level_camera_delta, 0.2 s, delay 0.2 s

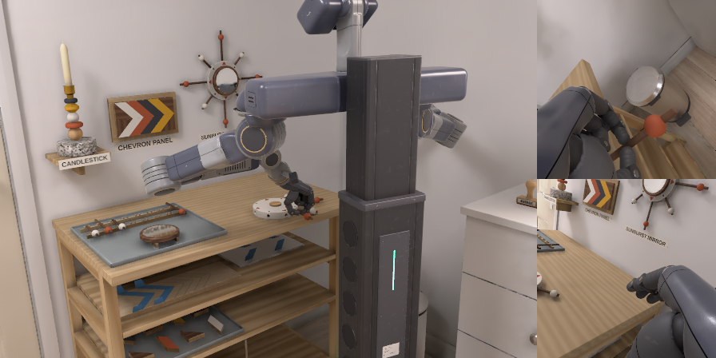R 345 398 1876, -52 80 -29, -84 -42 35, 96, tips 15 -12 123, 21 106 124, 4 106 125, -13 107 122, -28 104 102. L 76 543 1489, -6 99 10, -86 0 -51, 0, tips 18 -37 106, 19 -55 108, 7 -45 63, -10 -43 57, -22 -42 51. Base. Camera 580, -1 27 96, 100 3 0

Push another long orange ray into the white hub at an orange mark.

R499499499500500500500 L501529505501501499500t501496498i501504498m500501500r500500500l501501500
